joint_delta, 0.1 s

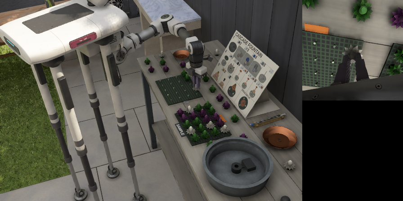R joints -1 98 86 113 81 90 67, 490 -374 893, -1 0 -100, 0 -100 0, 12. Torso joints 575. Base. Camera -568 -1480 1959, 45 66 -60, 78 -62 -10

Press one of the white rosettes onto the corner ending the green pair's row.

R500495508502509493499488 B500500500
